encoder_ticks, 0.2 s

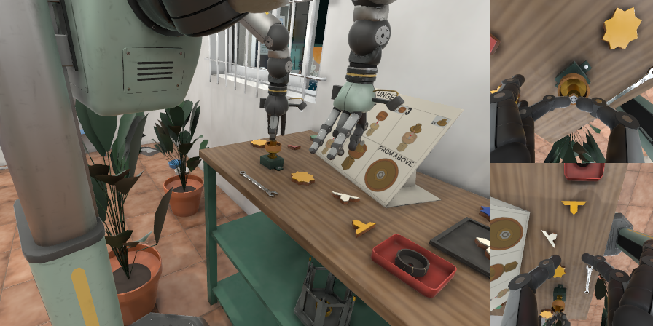R joints 120 54 -123 125 -74 9 -22, 435 -276 183, 0 0 -100, -100 1 0, 32, tips 0 -25 145, 23 103 129, 0 24 146, -23 100 131. L joints 110 5 -130 95 -50 17 -146, 521 29 99, 0 0 -100, -81 -59 0, 7, tips 0 16 129, 23 -78 144, 0 -9 131, -23 -79 145. Torso joints 802. Base. Camera -138 -559 401, 61 68 -41, 75 -66 4
3416,2661,651,3473,1207,2153,1802,32,0,-25,145,23,103,129,0,24,146,-23,100,131,3305,2110,565,3126,1478,2244,391,7,0,16,129,23,-78,144,0,-9,131,-23,-79,145,802,0,0,2048

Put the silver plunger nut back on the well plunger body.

3416,2661,651,3473,1207,2153,1802,32,0,-26,145,23,102,129,0,23,146,-23,104,128,3303,2108,566,3125,1476,2243,398,0,0,14,128,23,-78,144,0,-7,130,-23,-78,145,802,0,0,2048
